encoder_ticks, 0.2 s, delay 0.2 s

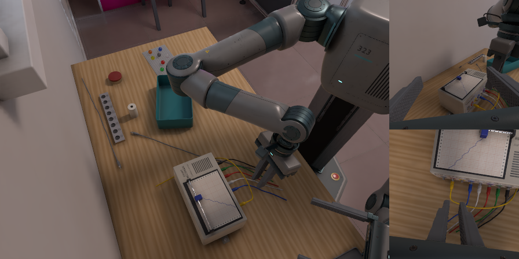R joints 81 33 -81 127 -106 102 122, 518 -129 169, 21 -6 -98, -51 -86 -6, 19. L joints 33 1 6 108 79 -97 144, 616 32 287, 17 -97 -16, -98 -18 6, 128. Torso joints 695. Base. Camera 892 -102 948, -44 -32 -84, -57 82 -1
2974,2426,1128,3492,845,3205,3431,19,2429,2056,2118,3274,2946,949,3686,128,695,0,0,2048

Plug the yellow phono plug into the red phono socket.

3094,2365,1032,3546,886,3231,3561,19,2429,2054,2120,3274,2944,946,3685,128,695,0,0,2048
